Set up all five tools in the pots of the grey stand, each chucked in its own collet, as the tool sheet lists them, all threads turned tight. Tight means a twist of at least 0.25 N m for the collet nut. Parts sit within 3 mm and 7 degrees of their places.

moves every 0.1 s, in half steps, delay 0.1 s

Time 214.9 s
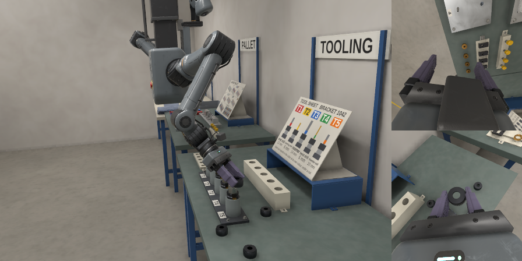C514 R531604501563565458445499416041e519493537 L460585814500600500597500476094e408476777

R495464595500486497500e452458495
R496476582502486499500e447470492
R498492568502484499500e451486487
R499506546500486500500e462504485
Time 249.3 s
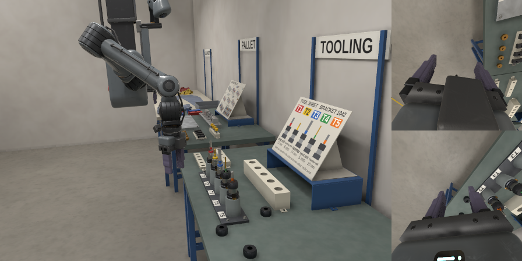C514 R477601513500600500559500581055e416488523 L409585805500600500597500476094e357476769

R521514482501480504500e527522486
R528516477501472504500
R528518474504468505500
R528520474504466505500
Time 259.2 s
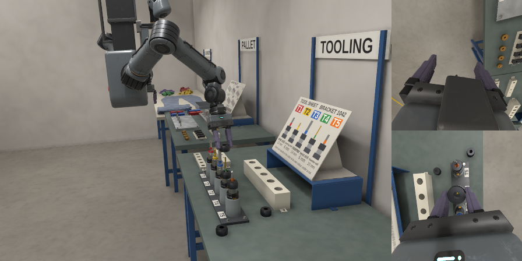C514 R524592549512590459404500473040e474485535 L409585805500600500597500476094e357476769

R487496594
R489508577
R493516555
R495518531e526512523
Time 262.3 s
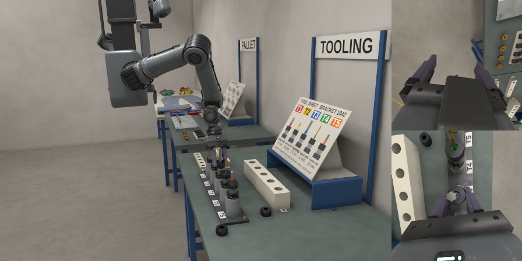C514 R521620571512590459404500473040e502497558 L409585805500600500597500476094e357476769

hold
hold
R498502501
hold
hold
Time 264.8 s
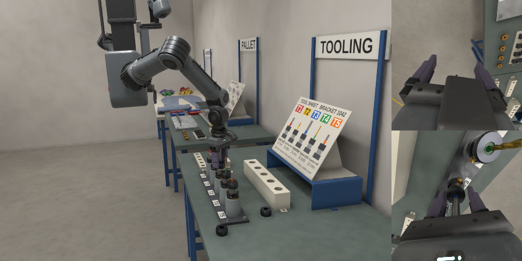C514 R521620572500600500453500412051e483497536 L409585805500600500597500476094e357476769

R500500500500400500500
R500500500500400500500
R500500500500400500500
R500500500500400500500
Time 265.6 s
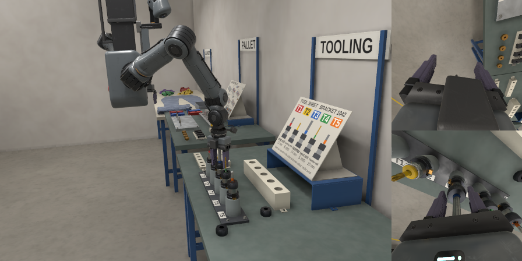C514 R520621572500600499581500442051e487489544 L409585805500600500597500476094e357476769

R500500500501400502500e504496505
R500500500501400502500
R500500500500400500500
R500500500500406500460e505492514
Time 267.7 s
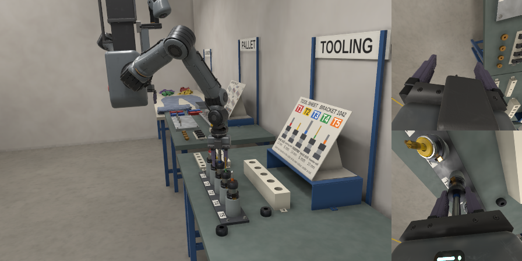C514 R520620572500600500596500471040e486491542 L409585805500600500597500476094e357476769

R502500499500606500500
R502500499500606500500
R502500499499608498500
R502500499499608498500
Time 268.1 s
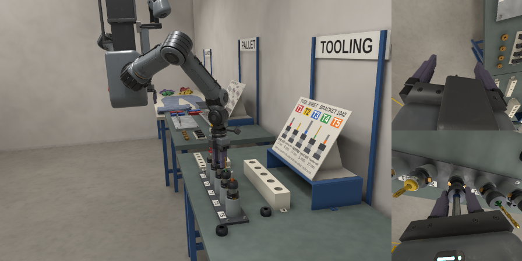C514 R520620572499600500544500410040e484495538 L409585806500600500597500476094e357476769

R502500499500608500500
R502500499500608500500
R502500499499608498500
R502500499499608498500
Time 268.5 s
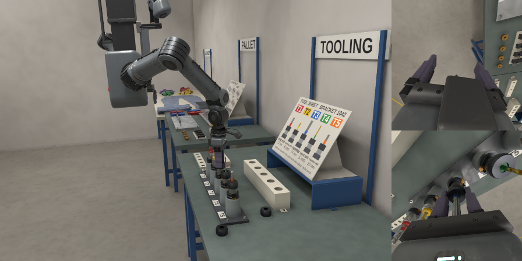C514 R520620572500600500464500407040e481500534 L409585806500600500597500476094e357476769

R502500499500608500500e489520485
R500500497500608500500
R500500497500608500500
R500500497500608500500
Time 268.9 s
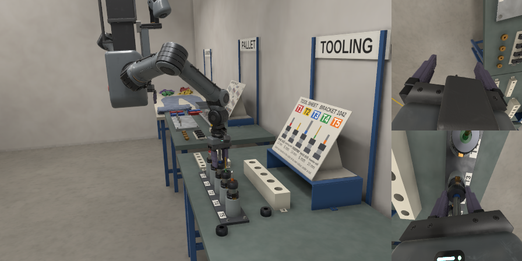C514 R520620572500600500407500463040e479504531 L409585806500600500597500476094e357476769

R500500497498608501500e503502500
R500500497498608501500
R500500497500608500500
R498500497499606498500e498492501
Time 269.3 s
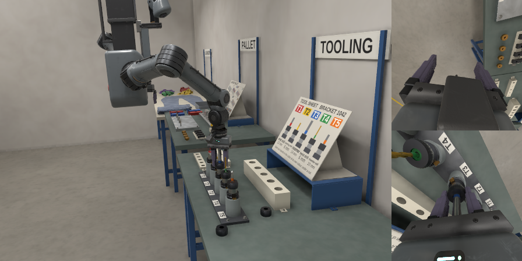C514 R521621572500600500410500544040e479506531 L409585806500600500597500476094e357475769

R498500497497606500500
R499500498498608501500
R499500498500610500500
R499500498500608500500
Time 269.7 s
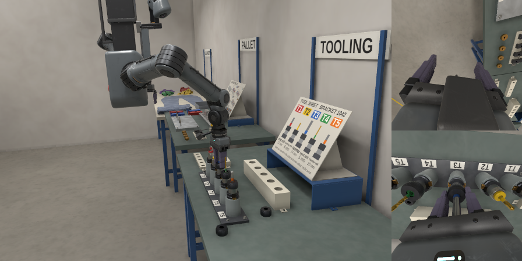C514 R521621572500600500481500598040e478507530 L409585806500600500597500476094e357476769

R499498498500600500511
R499498498500570500500
R499498498500536500500
hold
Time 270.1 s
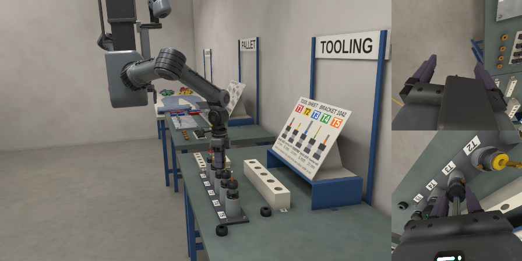C514 R521621572500600500539500592047e478508529 L409585806500600500597500476094e357476769

R500500503500502500500
hold
hold
hold
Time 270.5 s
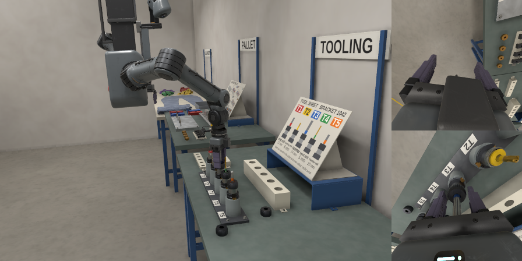C514 R520620572500600500544500590051e478508529 L409585805500600500597500476094e357476769

hold
R500500500500456500500
R500500500500412500500
R500500500500400500500
R502500499500398500500e504490505
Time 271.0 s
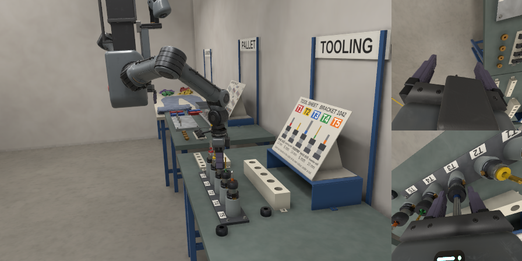C514 R520620572500600500503500600051e478507530 L409585805500600500597500476094e357476769

R500500500500398500500
R500500500500398500500
R500500500500396500500
R500500500500398500500
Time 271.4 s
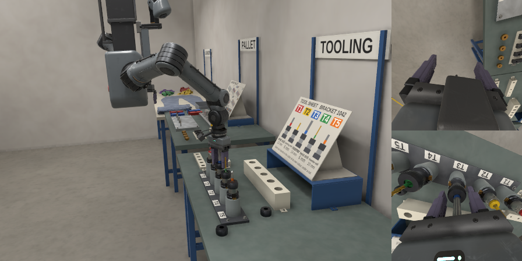C514 R521620572500600500432500573051e479504531 L409585805500600500597500476094e357476769

R500500500499398498500
R500500500499398498500e506486508
R499500498498398501500
R500498500498398501500
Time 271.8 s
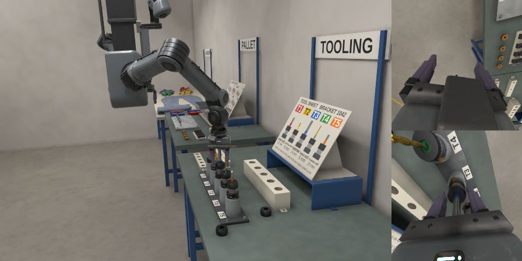C514 R520621572500600500400500494051e482500534 L409585805500600500597500476094e357476769

R500500500500398500500
R500500500500398500500
R500500500500396500500
R500500500500396500500
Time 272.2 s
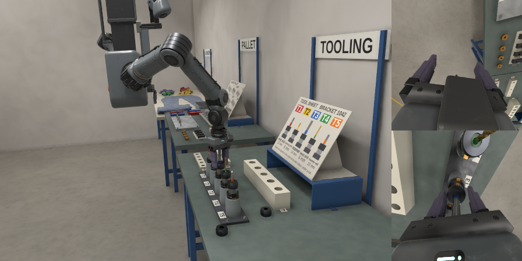C514 R521620572500600500434500425051e484495538 L409585805500600500597500476094e357476769

R500500500500398500500
R500500500501398502500
R500500500501398502500
R500500500500398500500
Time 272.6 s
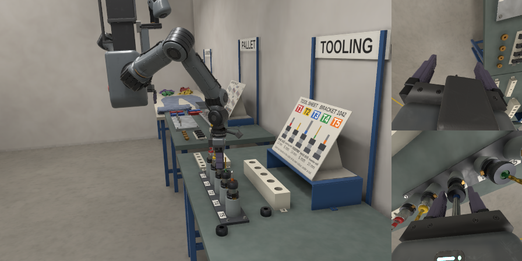C514 R521621572500600500506500400051e486491542 L409585805500600500597500476094e357476769

R500500500500398500500
R500498500500396500500
R500498500500396500500e505490511
R500500500500398500500e502498503
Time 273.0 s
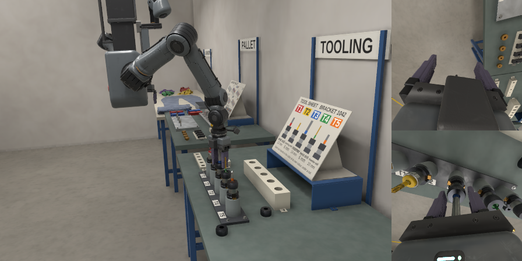C514 R520620572500600500568500427051e489487547 L409585805500600500597500476094e357476769

R500502500500398500500e499500498
R500500500500398500500e500500500
R500500500500398500500e498502497
R500500500500396500500e500500500
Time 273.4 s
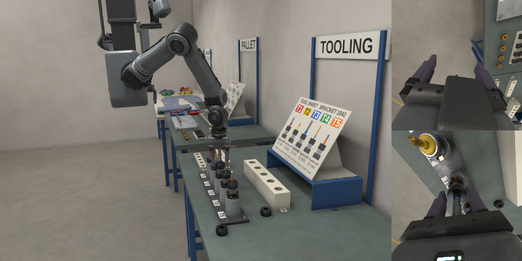C514 R520620572500600500600500506051e489487547 L409585806500600500597500476094e357476769

R500500500500398500500
R500498500500404500460
R500500500500432500460
R500500500500466500460
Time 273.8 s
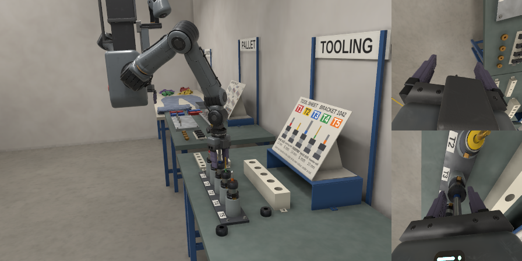C514 R520620572501600500574500567051e490485550 L409585806500600500597500476094e357476769

hold
R500500500500498500460
R499500498498500501490
R499500498500500500490
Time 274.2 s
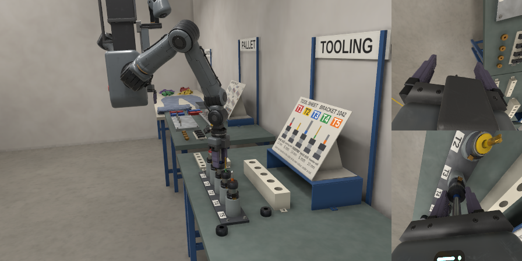C514 R521620572500600500570500571040e490484551 L409585806500600500597500476094e357476769

R499500498500500500490
hold
hold
hold
hold
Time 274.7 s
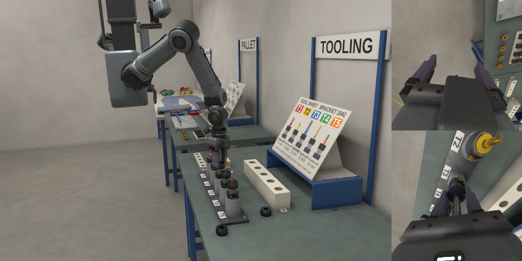C514 R521620572500600500570500571040e491484551 L409585806500600500597500476094e357476769

R499500498500546500500
R499500498500592500500
R499500498500608500500
R500500500500608500500
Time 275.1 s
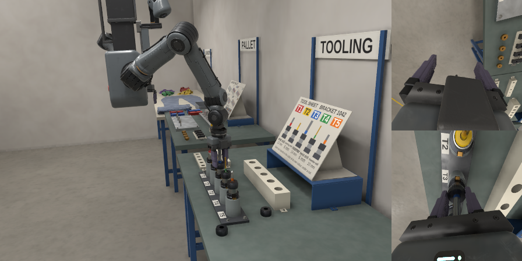C514 R521620572500600500594500534040e489486548 L409585806500600500597500476094e357476769

R500500500500608500500
R500500500502610499500
R500500500502610499500
R500500500500608500500
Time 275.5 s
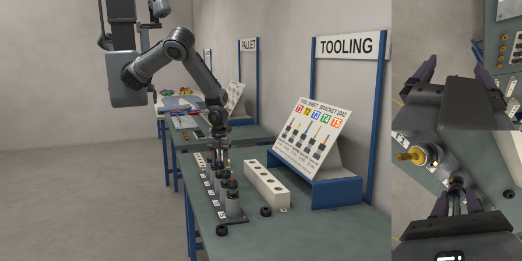C514 R520620572500600500583500444040e485492540 L409585806500600500597500476094e357476769

R500500500500608500500
R500500500500608500500
R500500500500610500500
R500500497499610498500
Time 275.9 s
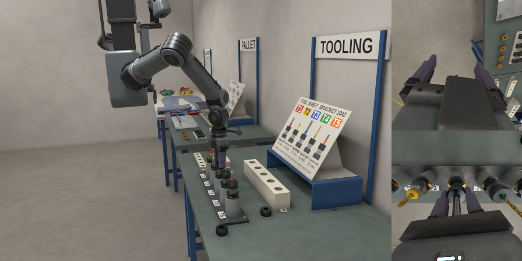C514 R520621572499600500525500403040e484496537 L409585806500600500597500476094e357476769

R500500497499608498500
R500500497499608498500
R500500497500608500500
R500500497500608500500
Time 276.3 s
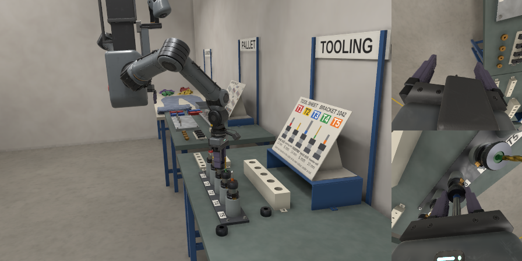C514 R520621572500600500445500417040e481500534 L409585806500600500597500476094e357476769

R499500498500608500500
R499500498500608500500e493524490
R499500498500610500500
R499500498500610500500e499506498
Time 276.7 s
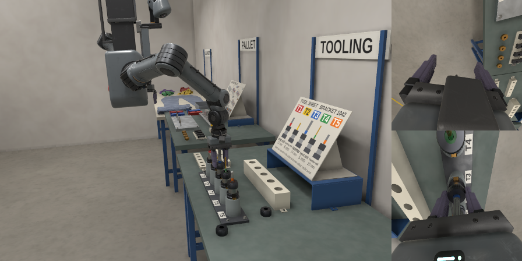C514 R520621572500600500400500495040e479506530 L409585806500600500597500476094e357476769

R500502497498608501500
R499502498498608501500
R499500498499608498500e502500503
R499500498499608498500e504492505
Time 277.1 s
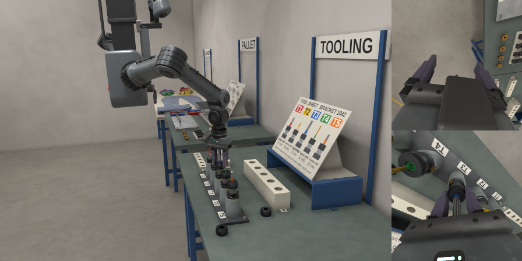C514 R521621572500600500429500570040e479506530 L409585806500600500597500476094e357476769

R499500498500610500500
R499500498500610500500
R499500498500608500500
R499500498500602500511
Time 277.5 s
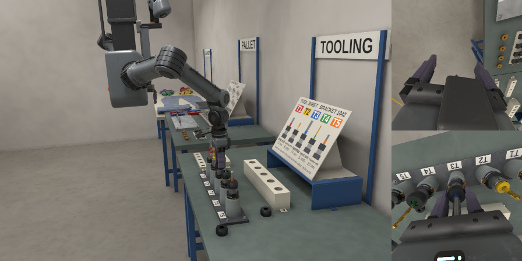C514 R521621572500600500494500600040e479507530 L409585806500600500597500476094e357476769

R499500498500570500500
R499500498500534500500
R499500498498512501500
R501500502500504500500
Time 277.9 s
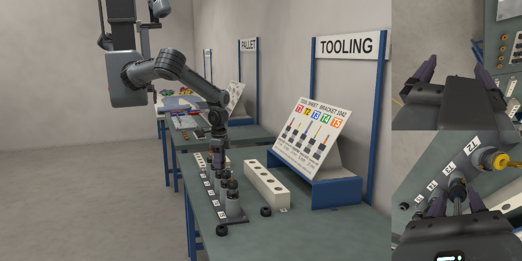C514 R520621571500600500538500593051e478508529 L409585805500600500597500476094e357476769

hold
hold
hold
hold
R500500500500454500500
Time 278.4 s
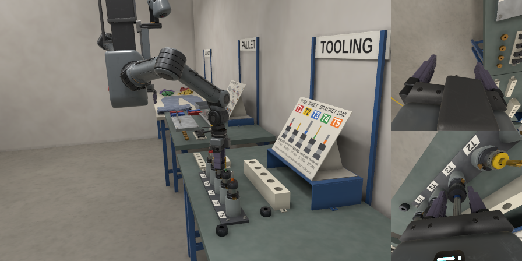C514 R520621572500600500538500592051e478508529 L409585805500600500597500476094e357476769

R500500500500406500500
R500500500500392500500
R500500500500392500500e504488505
R500500500500392500500
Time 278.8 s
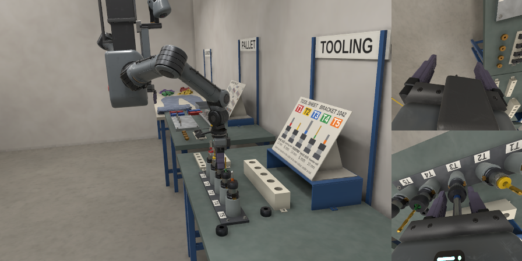C514 R521621572500600500474500597051e479505531 L409585805500600500597500476094e357476769

R500500500500392500500
R500498500500390500500
R499500498500390500500
R500500500500392500500
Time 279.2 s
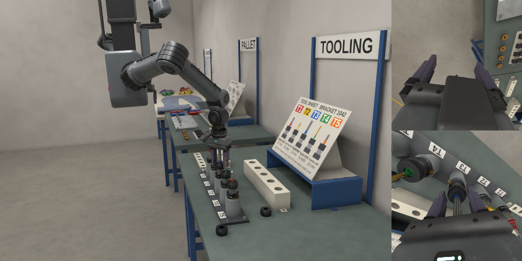C514 R520621572500600500411500545051e481501533 L409585805500600500597500476094e357476769

R500500500500392500500e508486511
R500500500500392500500
R500500500500392500500
R502500499499392498500
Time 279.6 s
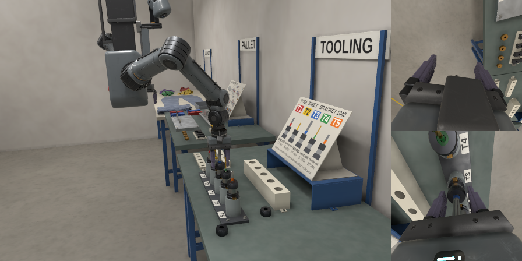C514 R520621572500600500406500465051e483497536 L409585805500600500597500476094e357476769

R500500500500392500500
R500500500500390500500
R500500500500392500500
R500500500500392500500
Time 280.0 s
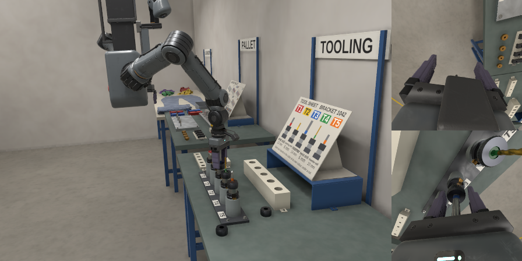C514 R521621572500600500463500407051e486493541 L409585805500600500597500476094e357476769

R500500500500392500500
R500500500500392500500
R500500500500390500500
R500498500500390500500e507486517
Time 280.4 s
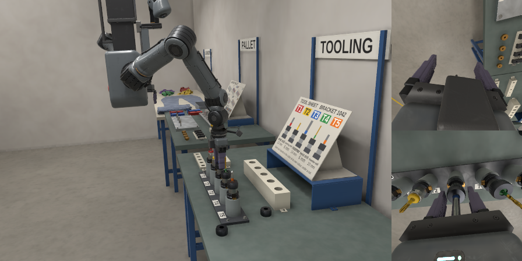C514 R521621572500600500544500410051e489488546 L409585805500600500597500476094e357476769

R500498500500392500500e503494508
R500500500500392500500e500500500
R500500500500392500500e500500500
R500500500500392500500e500502500
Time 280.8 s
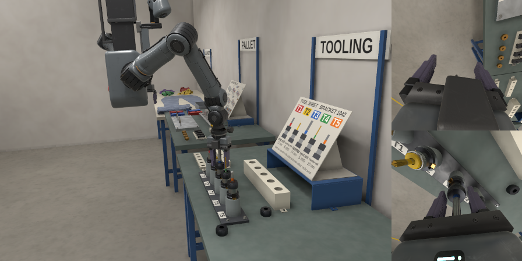C514 R521621572500600500593500462051e489487547 L409585805500600500597500476094e357476769

R500500500498392501500e501500502
R500500500498390501500
R500500500501398502460
R500500500501430502460
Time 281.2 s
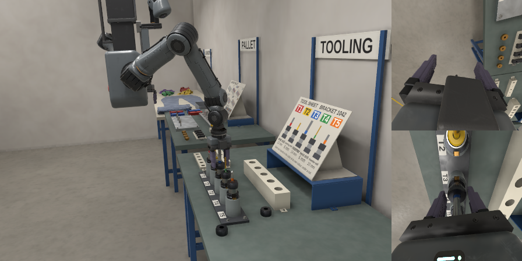C514 R520621572500600499590500543051e490486548 L409585805500600500597500476094e357476769

R502500499500464500460
R500500500
hold
R499500498500500500490
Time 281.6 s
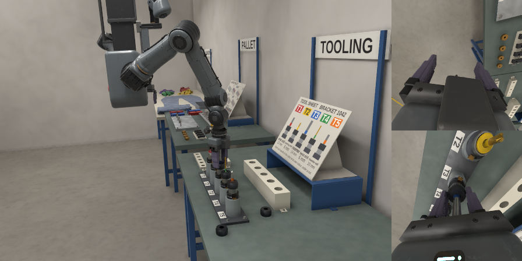C514 R521621572500600500570500571041e491485551 L409585805500600500597500476094e357476769

R499500498500500500490
R499500498500500500490
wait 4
R500500500500546500500
R500500500500592500500
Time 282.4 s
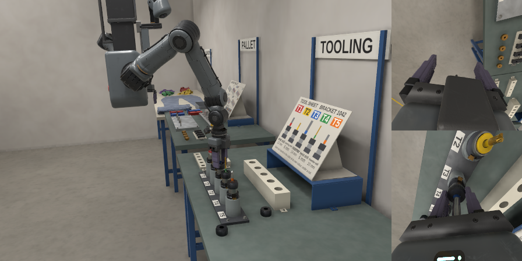C514 R521621572500600500573500568041e491484551 L409585806500600500597500476094e357476769

R500500500500608500500
R500500500500608500500
R500500500500608500500
R500500500500608500500
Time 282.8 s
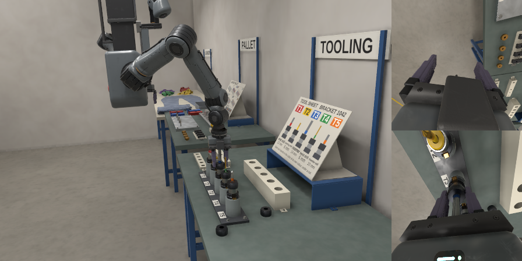C514 R521621572500600500600500493041e488489545 L409585806500600500597500476094e357476769

R500500500499610498500
R500500500499610498500
R500500500500608497500
R502500499500608497500
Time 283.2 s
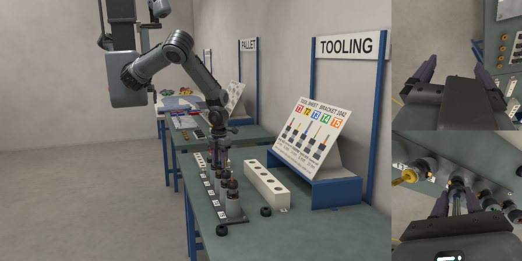C514 R520621572500600500554500416041e484495538 L409585806500600500597500476094e357476769

R502500499500610500500
R502500499500610500500
R502500499500608500500
R502500499500608500500
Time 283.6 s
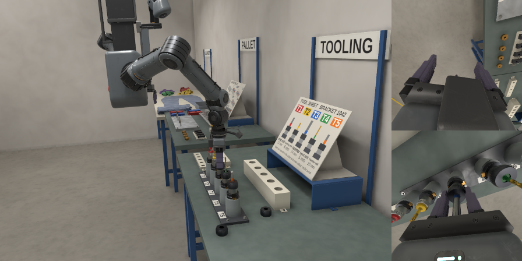C514 R520621572500600500474500404041e482500534 L409585806500600500597500476094e357476769

R502500499500610500500
R502500499500610500500
R500500497500608500500
R500500497500608500500
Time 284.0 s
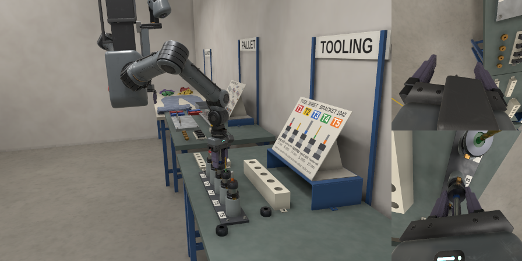C514 R520621572500600500416500446041e480503532 L409585806500600500597500476094e357476769

R500500497500608500500
R500500497500610500500
R500500497498610501500e504504502
R499500498498608501500
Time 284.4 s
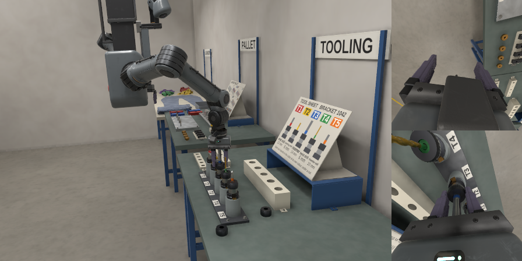C514 R521621572500600500407500536041e479506531 L409585806500600500597500476094e357476769

R499500498499608498500e501496502
R499500498499608498500
R499500498500610500500
R499500498500610500500
